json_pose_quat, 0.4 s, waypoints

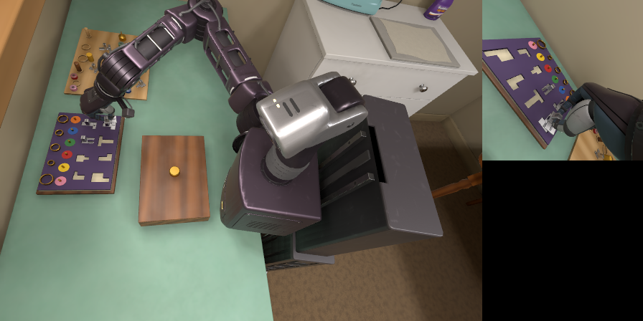R 471 -182 875, -6 -21 -98, 94 33 -12, 2, tips 13 28 104, 13 48 105, 6 37 59, -8 34 53, -18 33 48. Base. Camera 195 201 1490, -16 -47 -87, -97 -9 23
{"arm": {"position": [0.471, -0.182, 0.875], "rotation": [0.037, 0.570, 0.815, -0.101], "gripper": 0.002, "thumb": [0.013, 0.028, 0.104], "index": [0.013, 0.048, 0.105], "middle": [0.006, 0.037, 0.059], "ring": [-0.008, 0.034, 0.053], "little": [-0.018, 0.033, 0.048]}, "base": [0.000, 0.000, 0.000]}

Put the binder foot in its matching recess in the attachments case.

{"arm": {"position": [0.462, -0.095, 0.859], "rotation": [0.028, 0.627, 0.772, -0.101], "gripper": 0.000, "thumb": [0.013, 0.029, 0.104], "index": [0.014, 0.045, 0.105], "middle": [0.006, 0.037, 0.060], "little": [-0.017, 0.033, 0.049]}}
